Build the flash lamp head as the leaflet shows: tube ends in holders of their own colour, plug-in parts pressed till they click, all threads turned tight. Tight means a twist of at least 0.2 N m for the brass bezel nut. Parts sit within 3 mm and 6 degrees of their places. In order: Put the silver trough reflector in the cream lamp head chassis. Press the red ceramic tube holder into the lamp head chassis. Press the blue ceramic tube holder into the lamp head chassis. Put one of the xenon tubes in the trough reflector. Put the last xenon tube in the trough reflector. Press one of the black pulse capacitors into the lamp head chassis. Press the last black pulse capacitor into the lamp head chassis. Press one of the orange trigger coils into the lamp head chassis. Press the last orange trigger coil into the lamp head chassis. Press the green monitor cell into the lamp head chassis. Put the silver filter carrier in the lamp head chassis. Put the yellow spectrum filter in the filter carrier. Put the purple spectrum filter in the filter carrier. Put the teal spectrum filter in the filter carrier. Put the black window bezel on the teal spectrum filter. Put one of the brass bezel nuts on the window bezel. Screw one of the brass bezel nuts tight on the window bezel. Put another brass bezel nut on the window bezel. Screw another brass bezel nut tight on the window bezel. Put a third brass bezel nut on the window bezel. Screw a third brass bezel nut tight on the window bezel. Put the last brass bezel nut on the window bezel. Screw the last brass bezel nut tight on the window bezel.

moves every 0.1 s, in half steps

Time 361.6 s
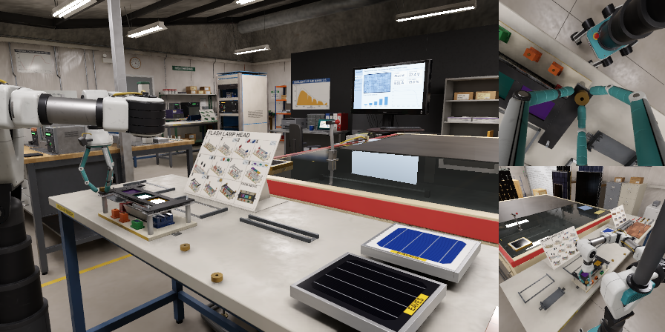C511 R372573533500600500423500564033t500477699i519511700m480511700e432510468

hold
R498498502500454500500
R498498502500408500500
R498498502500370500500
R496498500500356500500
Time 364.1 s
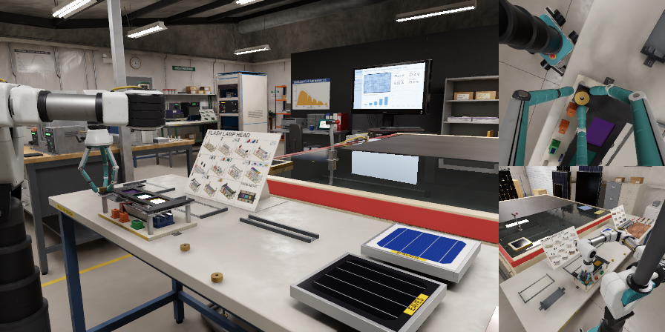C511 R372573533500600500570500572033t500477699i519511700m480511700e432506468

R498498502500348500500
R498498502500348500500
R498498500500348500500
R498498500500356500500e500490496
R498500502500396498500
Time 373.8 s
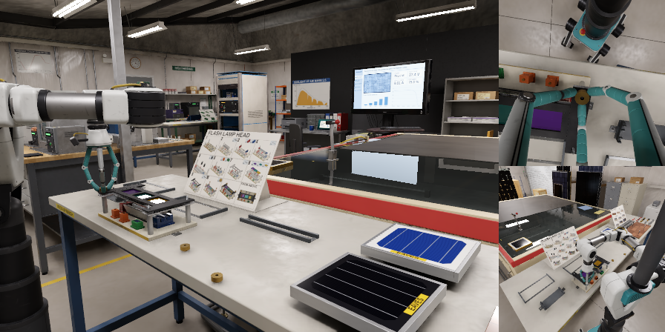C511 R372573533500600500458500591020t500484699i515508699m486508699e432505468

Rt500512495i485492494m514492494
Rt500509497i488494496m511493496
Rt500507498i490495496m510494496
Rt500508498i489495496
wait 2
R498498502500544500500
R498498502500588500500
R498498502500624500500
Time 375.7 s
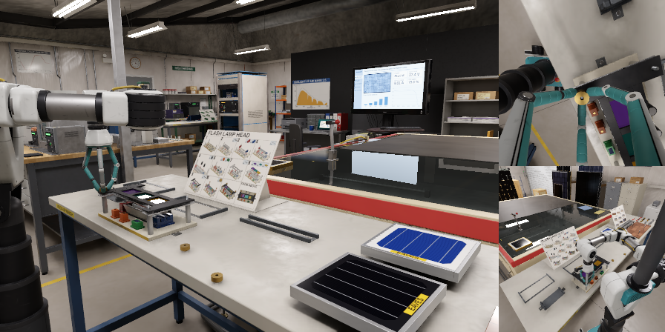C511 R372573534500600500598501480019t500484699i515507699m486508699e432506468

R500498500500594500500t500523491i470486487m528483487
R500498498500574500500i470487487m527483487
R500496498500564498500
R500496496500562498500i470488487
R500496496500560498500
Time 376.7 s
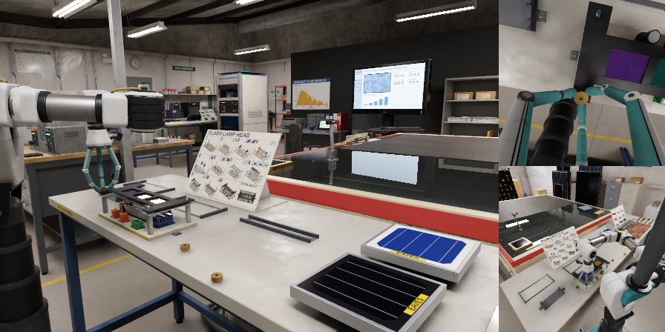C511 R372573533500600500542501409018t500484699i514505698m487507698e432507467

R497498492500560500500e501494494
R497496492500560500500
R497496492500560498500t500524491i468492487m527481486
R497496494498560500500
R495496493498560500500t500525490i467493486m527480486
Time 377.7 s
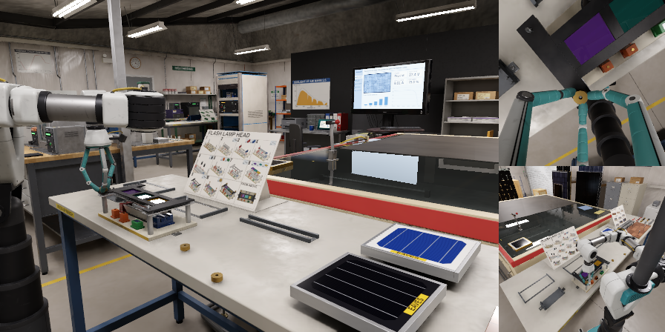C511 R372573533500600501462501408017t500482699i506512697m489508698e432507467

R494498497498562500500i474484488m523477487
R498498498498562500500i490479492m520478487
R499498494498562500500t500523492i500487498m522494491
R495498487498560500500t500516495i508496503m514508498
R495498487498560500500t500510497i513500506m508512501
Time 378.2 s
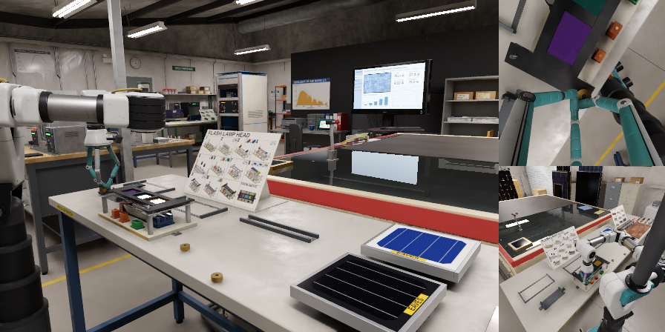C511 R371573535500600501427501431013t500486698i489501689m493489693e432508469

R495498487498560500500t500507499i516502507m503514503
R495500485498560500500t500504499i518503507m500515503
R495500485498560500500t500503500i519503508m498515504
R497502486498556500500t500502500i520503508m497514504
R497504486498540500500t500502499i520503507m498511502
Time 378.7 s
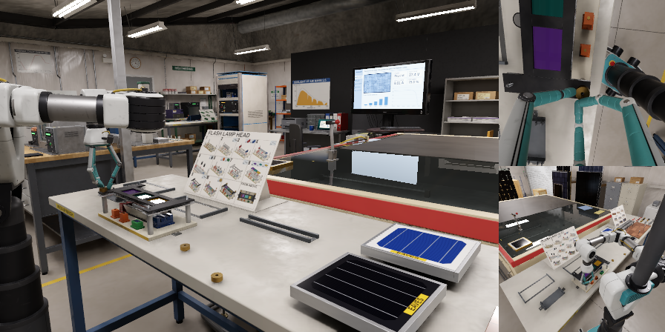C511 R371572535500600501406500466014t500482700i493504691m486502698e432508469

R497506488498524500500i520503508
Rm501504500
Rt500508498i515501507m506500499
Rt500514496i509497505m513495496
Rt500520493i502493501m521490491
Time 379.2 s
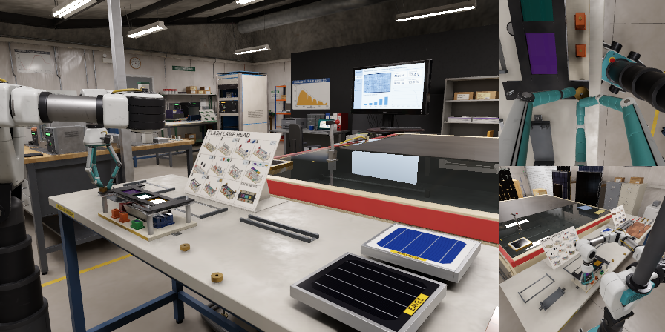C511 R371572535500600501404500473014t500482700i494504690m487504698e432508469

Rt500517494i503496502m518492493
Rt500506497i513502506m506502497
Rt500494500i525509509m493510501
Rt500489501i529511510m488512502
R495504491t500489501i533514510
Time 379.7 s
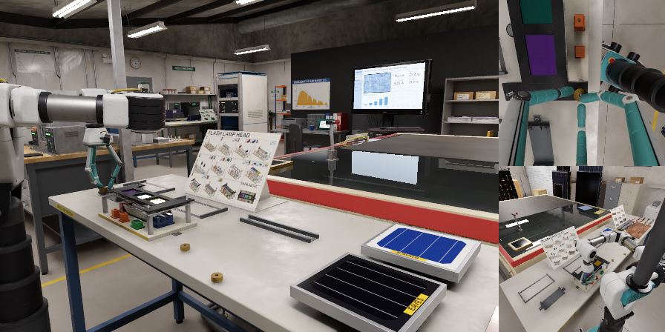C511 R371572534500600500404500473022t500475699i503503692m480511699e432508469

Ri534516510
Rt500499500i534517510
Ri534517509
R498506500i508504502
R504500504t500501500i490495498
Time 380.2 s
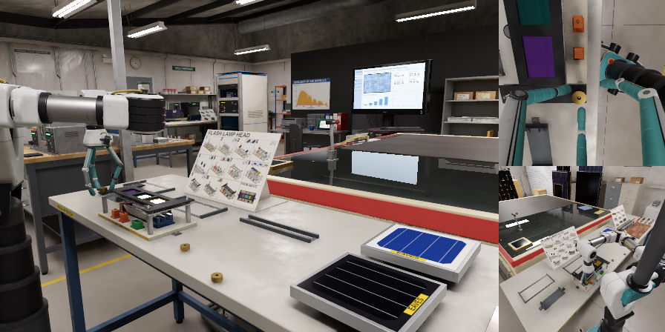C511 R371573533500600500404500473052t500472699i537520702m476513699e432509469

R506498505i485493498
hold
hold
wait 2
Rt500506500i495497500m505498500
Rt500511500i490494500m510495500
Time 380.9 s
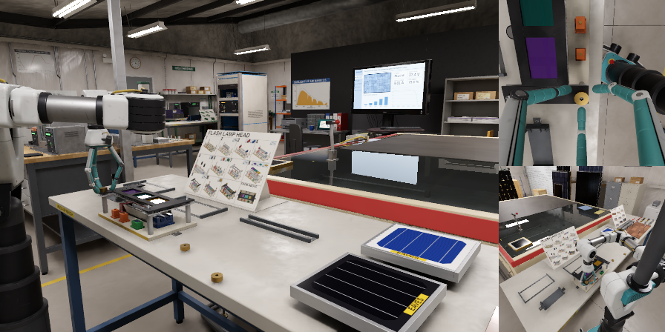C511 R372573533500600500404500473040t500474699i524514700m477513699e432509469

Rt500509498i488493497m512494497
Rt500501500i498499500m501500500
Rt500499500i498499500m499500500
Rt500509498i490494497m511494497
Rt500520493i476486490m524486490
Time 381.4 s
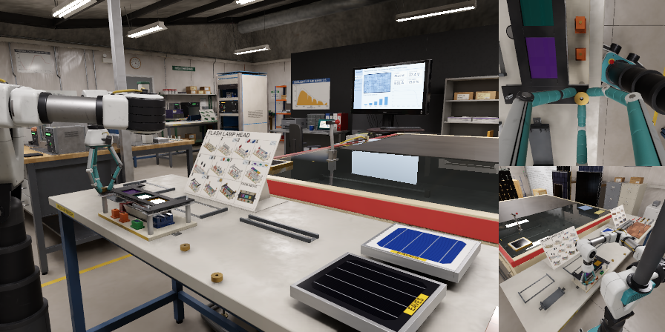C511 R372573533500600500404500473021t500483699i514508699m484509699e432509469

Rt500525490i470483485m532482485
Rt500518494i477487490m524487490
Rt500515495i479488491m521488492
Rt500514496i480488492m520489493
Rt500513496i481489492m519490493
hold
Rt500512496i483490493m518491493
R496498502500502500500t500514496i480489492m521490492
R496498502500516500500t500518494i476486489m525487489
R496498502500532500500t500519494i475486489m526487489
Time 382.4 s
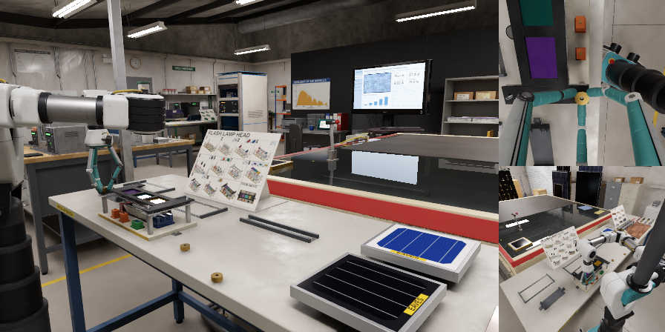C511 R372573533500600500403500474019t500484698i514507699m486508699e432509469

R494498499500546500500t500519493
R494498499500552500500m524486489
R492498501500554500500t500520493i472488488m525484489
R492498503500554500500t500523492i469488486m528481486
R492498503500554500500t500525490i466489484m531478484
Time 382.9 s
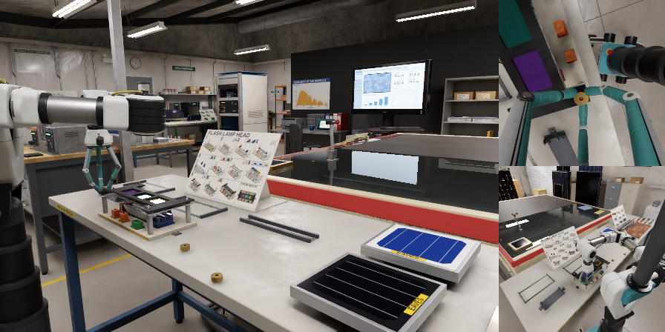C511 R372573533500600500400500508018t500484698i514502698m488511699e432509469

R491498505500554500500t500526490i465490484m531476483
R491498505500554500500i465493485m529475484
R491498507500552500500t500525490i465495485m526473484
R491498507500538500500t500524491i465498486m524472485
Ri465501486m521471485
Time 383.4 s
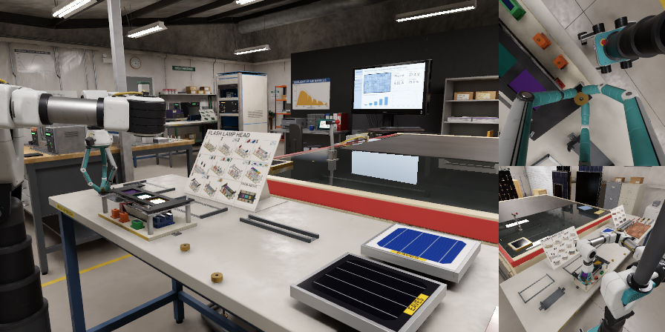C511 R372573533500600500408500540018t500484698i514499697m491513698e431510469

Rt500524491i464503487m519470486
Rt501523491i464504487m518468486
Rt501524491i464505487m518467486
Rt501524491i463506487m518466485
Rt500513496i482500494m512487494
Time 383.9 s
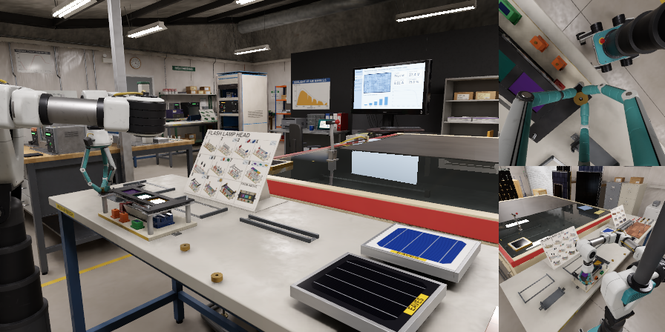C511 R372573533500600499411500545018t500483698i514499697m490512698e431510470

Rt500501500i500499500m501501500
Rt500499500i501500500m500501500
Rt500499500i501502500m498501500
Rt500500499i500503500m497501500
R496498502t500500499i501503500m497502500
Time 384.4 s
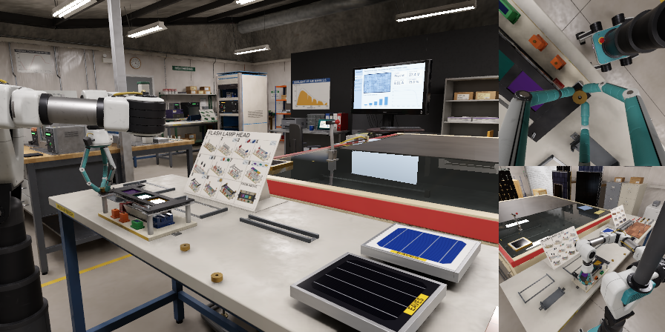C511 R371573534500600500411500545024t500479699i517498698m490513698e431510470

Rt500494500i507511501m491503501
Rt500492501i509513501m490501501
Rt500492501i506512501m491500501
Rt500498501i501505501m495499501
R500498500t500502500
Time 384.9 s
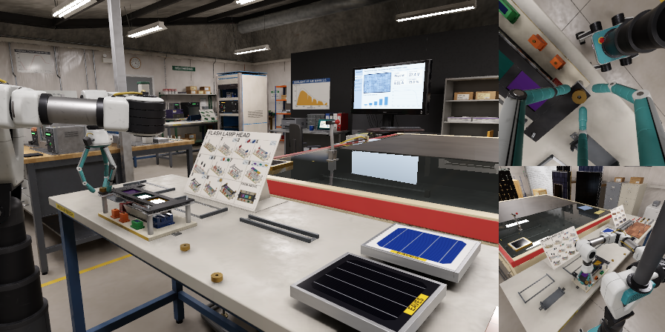C511 R371573534500600500411500545044t500470699i525513699m478515699e431510470

R504498498i499500500
R506498497m499499500
hold
Ri500501500
hold
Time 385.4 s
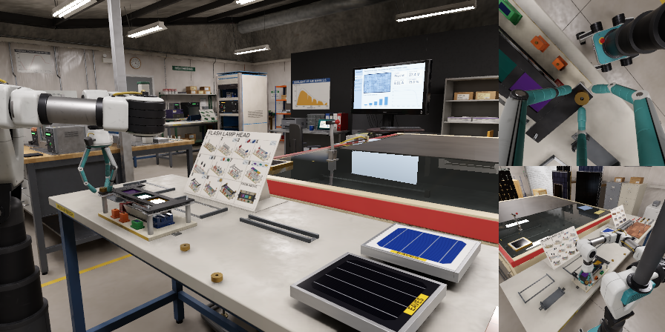C511 R372573533500600500411500545042t500473699i524514699m476513700e432510468

hold
R498480500
R502460498500498500500t500502500i498499500m502499500
R513440487500490498500t500504499i494497499m506496498
R529432473500480500500t500501500i499499500m501499500
R553438449500464500500
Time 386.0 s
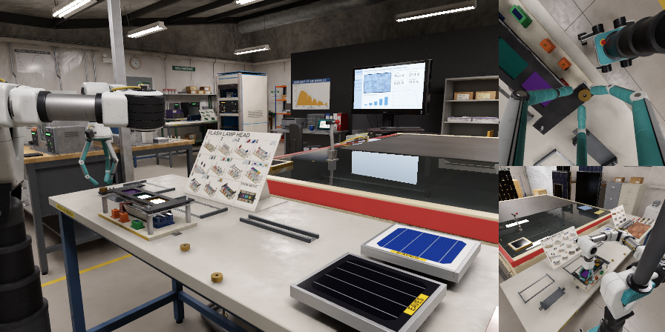C511 R374566532500600500409500541034t500476699i520512699m480511699e432506466

R578450427500452500500t500499501i502501501m498502501e513454369
R597468409498440500500e506454342
R608482400500434500500
R611494396498430500500
R611502396500430500500
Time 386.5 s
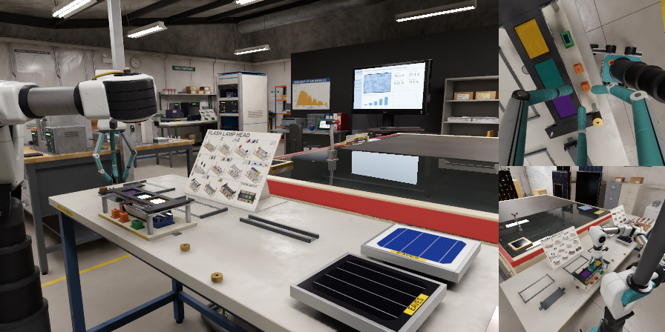C511 R394560515500600500400500503038t500475700i522513700m478513699e433500436

R613508397498428498500
R613512399498428498500
R613518397498428498500
R611520396498430498500
R611522396500430500500
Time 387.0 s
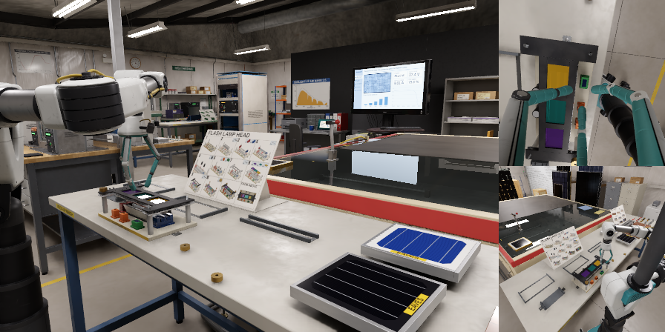C511 R417562494500600500410500456038t500475700i522513700m478513699e425503407

R611526398500430498500e438506395
R611530398500430498500
R611534398498430498500
R609538398498430498500
R606546402498432498500
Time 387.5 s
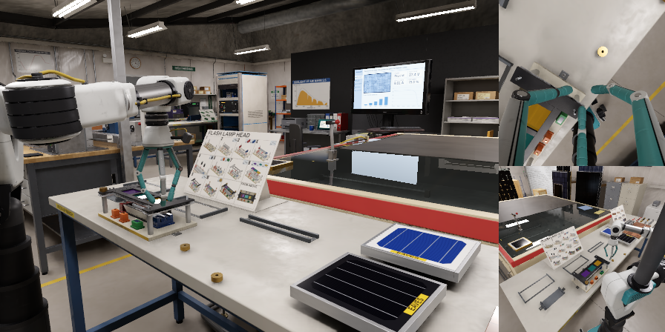C511 R438568476500600500437500423038t500475700i522513700m478513699e414505390

R595552413500440498500
R580558425500450498500
R553558449500466498500
R529552471498480498500
R511534489500490498500
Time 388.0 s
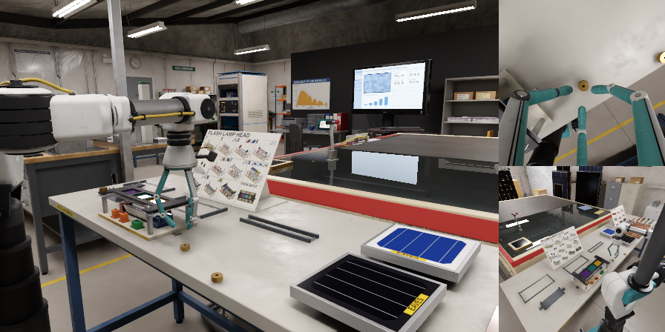C511 R455580460500600500469500405038t500475700i522513700m478513699e409508384

hold
hold
R498500502
hold
hold
R496504502498502500500
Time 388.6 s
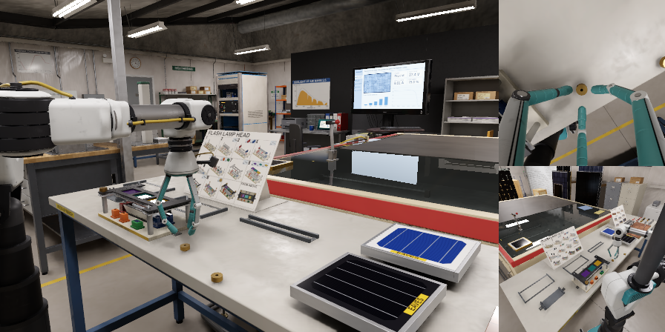C511 R456583460500600501471501404038t500475700i522513700m478513699e409509384

R496512502
R496528502498506500500
R496540502500506500500
R496548502500506500500
R496548502
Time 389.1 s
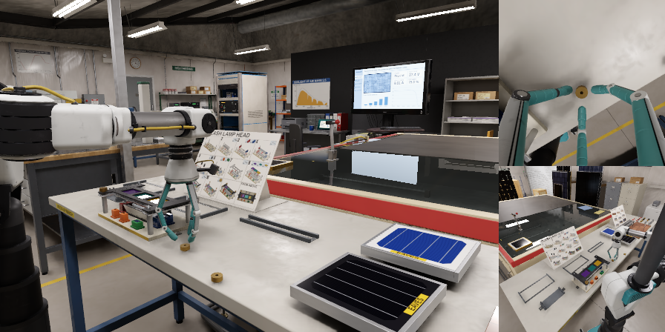C511 R456589460500600500468500405038t500475700i522513700m478513699e409511384

R496540502
R496532502500502498500
hold
hold
hold
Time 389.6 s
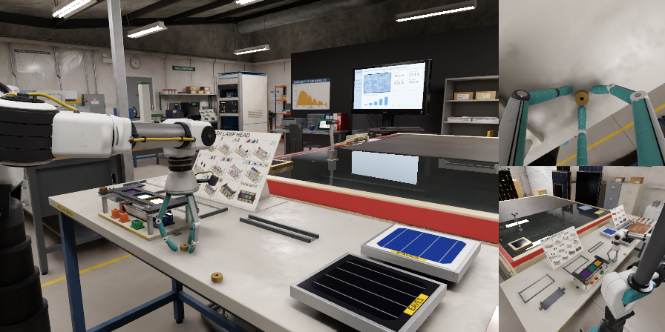C511 R455595460500600500466500406038t500475700i522513700m478513699e409513384

R498498502500500500500t500503500i497498500m502498500
Rt500509500i492496500m507496500
Rt500502499i497499499m502498499
Rt500506498i492495498m508495498
Rt500504500i497498500m503498500
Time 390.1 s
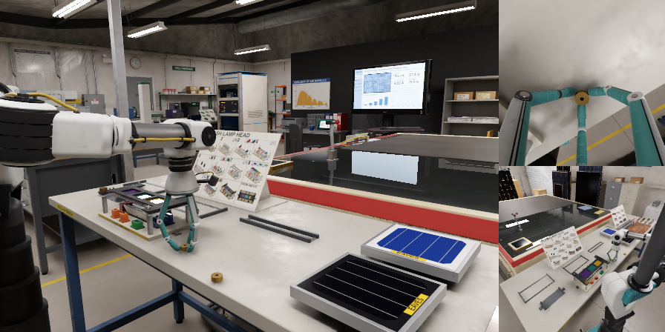C511 R455595460500600500466500406023t500481698i515509699m484509698e409513385

Rt500503501
Rt500499500i499500500m501500500
Rt500503498i493496497m507496497
Rt500506497i490495496m510495496
Ri491495497m509495497
Rt500507498i491495497m509495497
hold
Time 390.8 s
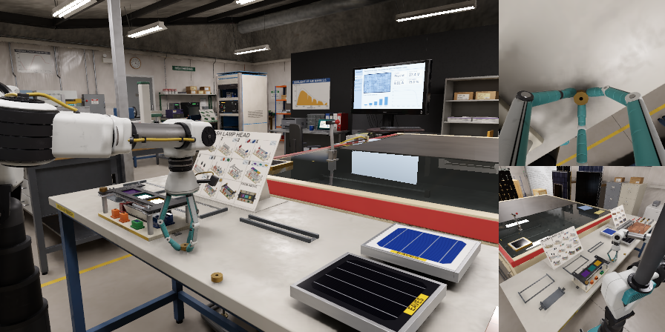C511 R455595460500600500466500406020t500483698i514508699m485508699e409513385

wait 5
R496476502
R496454504500498500500
R491422511500490500500
R484400523500478500500
R469392547500454500500i490496497m509494497
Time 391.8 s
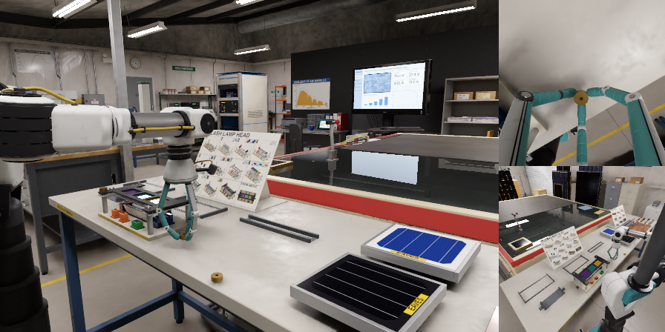C511 R455588461500600500469500405020t500483698i514508699m485508699e409510384

R457396570500434500500
R445416587498416502500
R442432595498408500500
R438448598500402502500e543486556
R438458598500402500500
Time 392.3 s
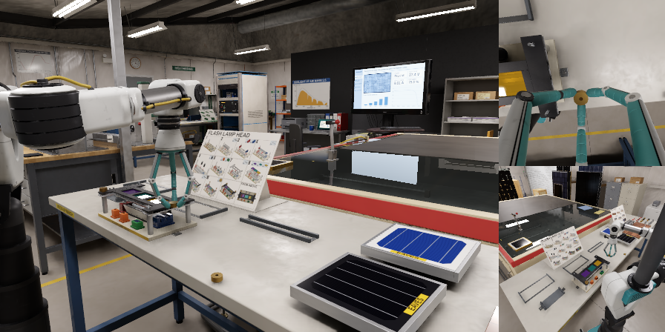C511 R445569477501600500524500403020t500483698i513508699m485508699e417507394

R438464598500402502500
R438472600500402502500
R438476600500402502500
R438478600502400500500
R436480600502400500500
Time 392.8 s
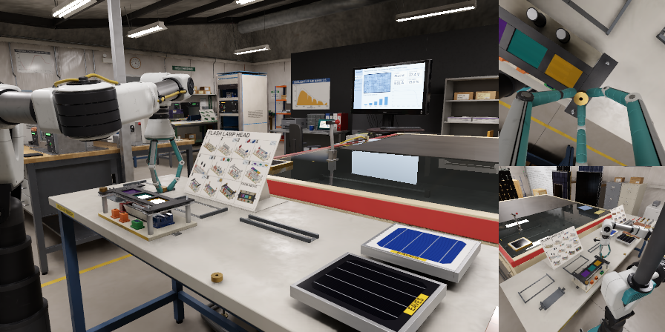C511 R433564496500600500580500440020t500483698i513508699m485508699e426505410

R436482600502402500500
R436484600502402500500e531492594
R438486598500402500500
R438488598500402500500t500506499i492495497m511495497
R438490598502402500500
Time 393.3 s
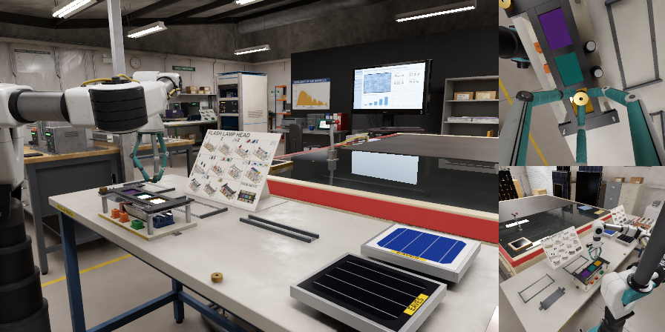C511 R421561516500600500600500505020t500483698i513508699m485508699e432504430

R438490600502402500500
R438490600502400500500
R438492600502400500500
R436494600500400500500
R436494598502402500500
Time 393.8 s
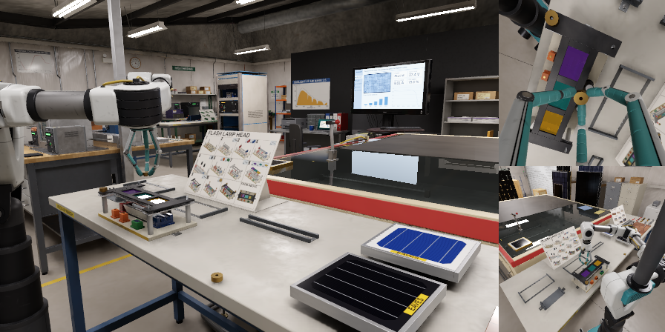C511 R409560536499600501574500567020t500482699i514508699m486508699e434503452

R436494598502402500500
R440496595502406500500
R445498587502414498500
R455498570502430498500
R467498551502448498500
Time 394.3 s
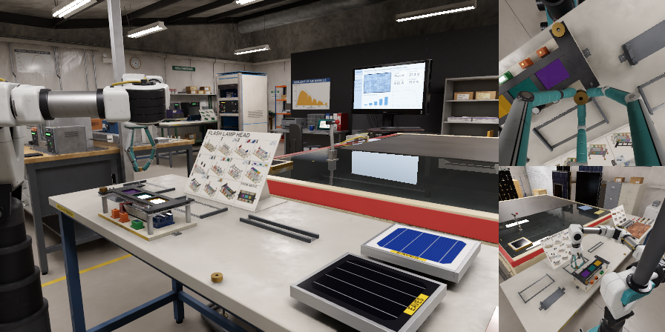C511 R397560554499600501521500598020t500482699i514508699m486508699e431502473

R479498530500470500500
hold
R493498505500494500500
Ri491496497m510494496
hold
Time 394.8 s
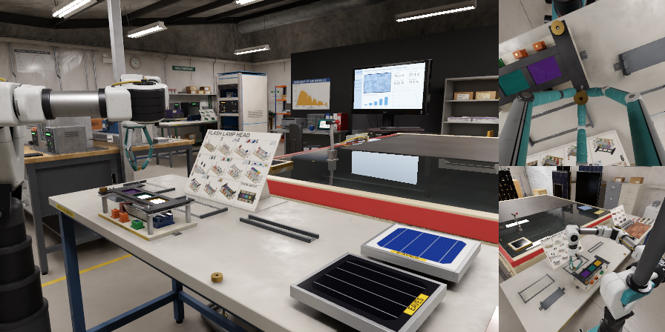C511 R395560557499600500507500600020t500482699i514508699m486508699e430502477

hold
R498506502500498500500
R498514502500492500500
R496526502500486500500
R496532504500482500500
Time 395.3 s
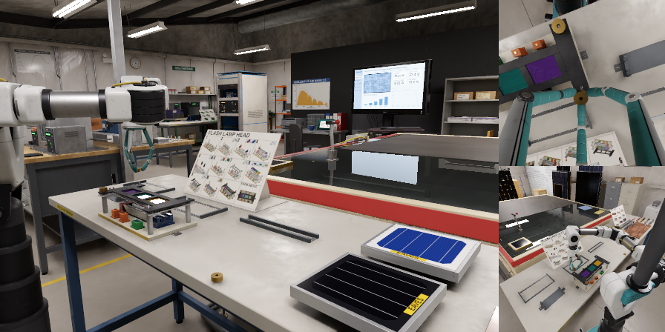C511 R395561557499600501504499600020t500482699i514508699m486508699e430503476

R496538504498480500500
R496538504498480498500
R496532502500484498500
R496524502500488498500
R498516502
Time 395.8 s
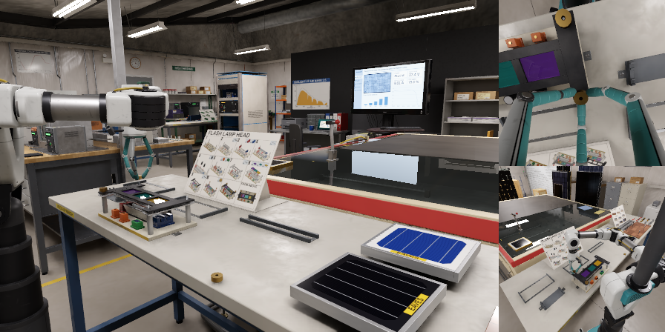C511 R395569558499600500492500600020t500482699i514508699m486508699e430507477

R498512502
R498510502
R498508500
hold
hold
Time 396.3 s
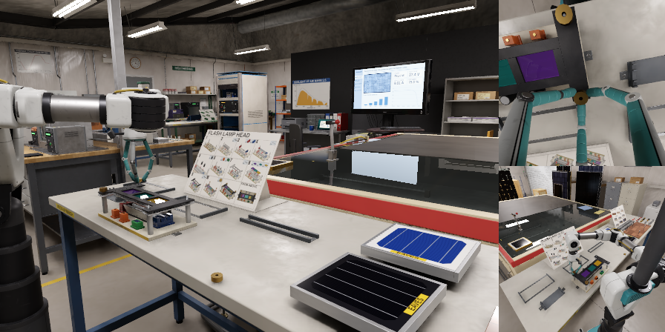C511 R395571558500600500490500600020t500482699i514508699m486508699e430508477

hold
R496498502
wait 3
R498502500
R500506500
R500508498
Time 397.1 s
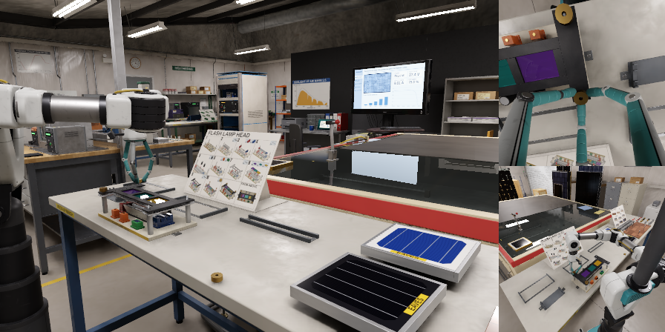C511 R395572558500600500490500600020t500482699i514508699m486508699e430508476

R500508500500508500500
R500506500500546500500
R498502500500590500500
R498500500500626500500m509492496
R498500500500644500500
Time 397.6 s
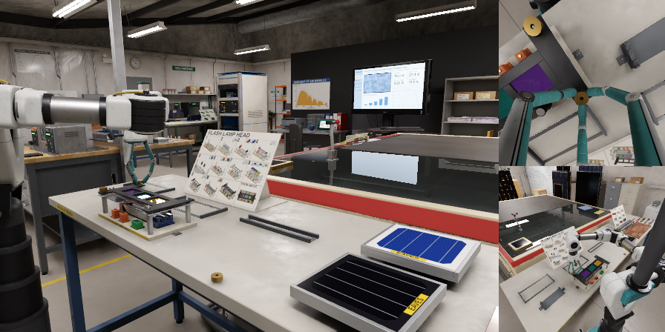C511 R395573558500600500537500593020t500483699i515508699m486509699e430509476

R498500500500650500500
R498500500500650500500
R496498500500650500500
R496498500500652500500t500506498i490497497
R496498500498652500500
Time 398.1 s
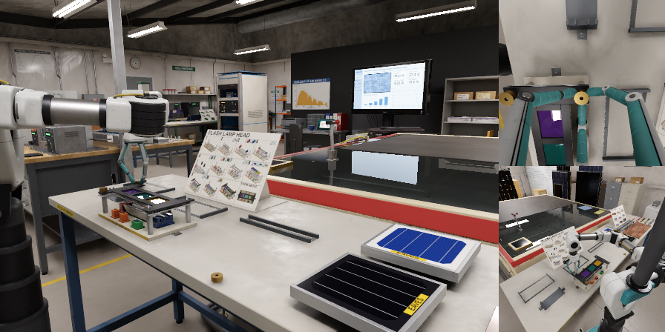C511 R395573557500600501599500515020t500483699i515508699m486509699e430511476

R496498500500652500500
R496498500500652500500
R496498500500652500500e498516498
R496498500500652500500
R496498502500650500500e500490500
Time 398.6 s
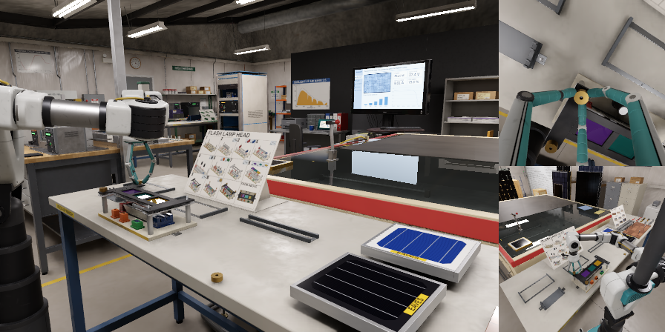C511 R395573557500600500563501422020t500482699i513509699m487508698e429513476

R496498502500650498500i492495498m506491497
R496498502500650500500
R496498502500652500500i494495498m506492497
R498498504500652500500t500507498i493494497m507492497
R498498504498652500500
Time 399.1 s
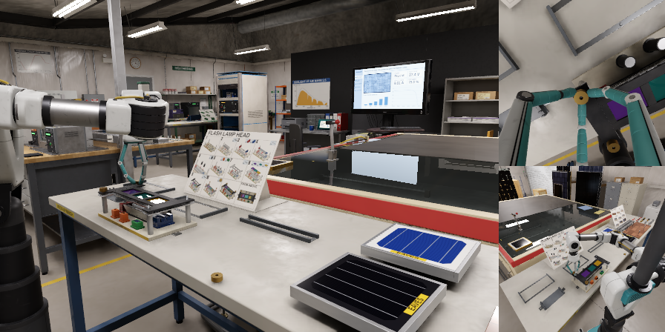C511 R395573557500600500465500406020t500482699i513509699m487508698e429512476

R498498504498652500500
R498498502500652500500e500504500
R498498502500652498500e505482494
R500498502500652498500
R500498502500652500500
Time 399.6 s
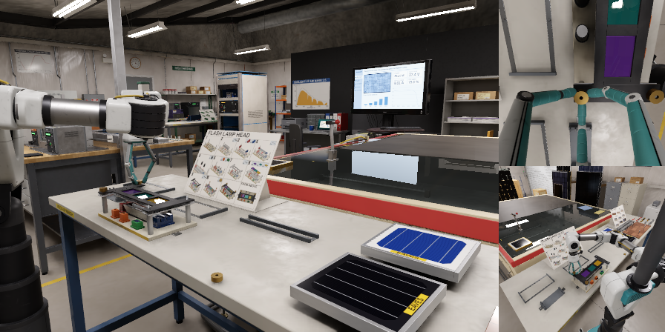C511 R395573557500600500404500473020t500483699i513509699m487508698e429512476

R500498502500652500500i494493498
R500498500500652500500
R500498500500652500500
R500498500500644500500t500506498i495495498m505494498
R498498498500606500500t500502499i498498499m502498499
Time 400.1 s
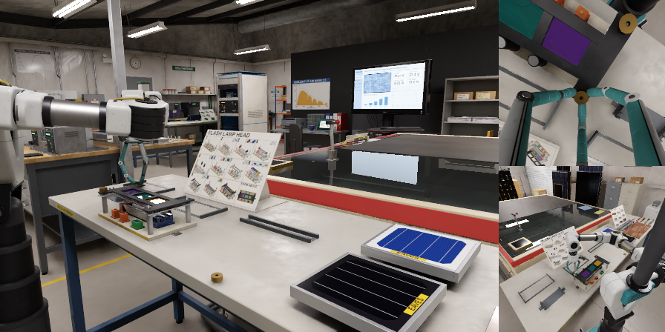C511 R395573558500600500434500575020t500483699i514509699m487508699e429513476

R498500498t500499500i500501500m499500500
Rt500498500i501501500m499500500
R498500500t500497500i501501500m498500500
Rt500497500i502501500m498500500
Ri502501500m498500500
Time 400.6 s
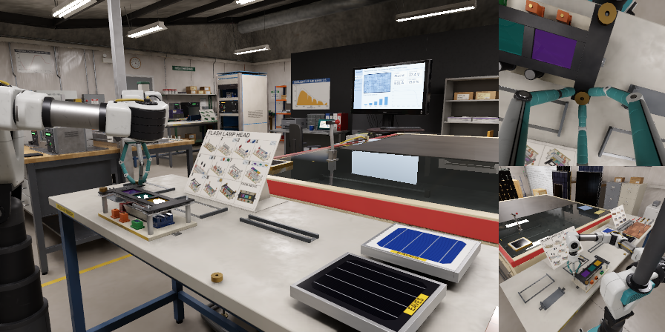C511 R395573557500600500448500585027t500479699i516511700m483510699e429514476

Rm498500500
Ri502501500
Ri503501500m498501500
Rt500499501
hold
Rt500499501m499500501
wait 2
R498498502500454500500
R498498502500408500500
